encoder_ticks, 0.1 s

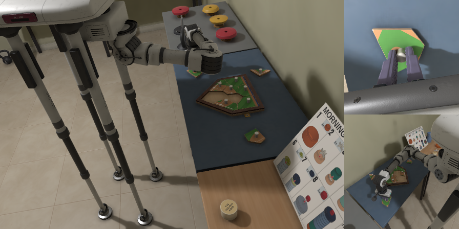R joints 11 83 -99 126 79 -86 -12, 472 306 33, 0 0 -100, 80 60 0, 15. Torso joints 654. Base. Camera 717 -1081 929, -22 73 -65, 97 18 -14
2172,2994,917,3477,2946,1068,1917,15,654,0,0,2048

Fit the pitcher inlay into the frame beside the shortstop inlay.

2191,3012,953,3492,2981,1048,1913,0,654,0,0,2048
